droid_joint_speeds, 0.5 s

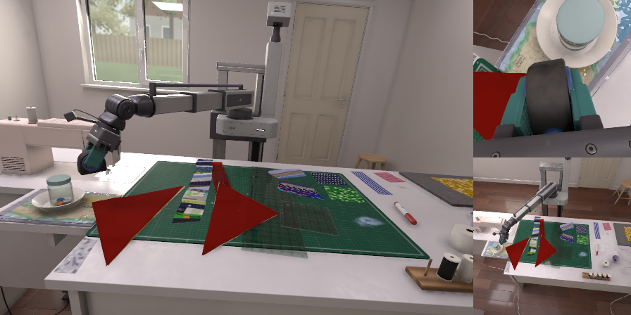R joints 29 187 187 -10 -59 19, 797 -447 920, 38 -38 -84, -71 -70 0, 32. Torso joints 604. Base. Camera 1492 -20 1187, -95 1 -31, -1 100 7

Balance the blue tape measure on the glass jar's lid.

[0.11, 0.069, 0.069, -0.02, -0.02, 0.04, 1.00, 0.002, 0.000, 0.000, 0.000]
